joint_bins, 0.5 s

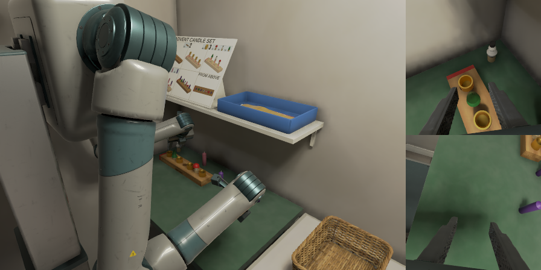R joints -20 8 11 125 40 -96 -92, 336 -213 97, 18 47 -87, 98 1 21, 59. L joints 10 8 -19 97 -31 -101 82, 546 335 104, 20 61 -76, 95 -32 0, 56. Torso joints 914. Base. Camera -149 -649 705, 61 68 -41, 74 -67 0

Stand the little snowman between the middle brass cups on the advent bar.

128 128 128 128 128 128 128 117 136 156 131 117 169 169 98 112 128 128 128 128
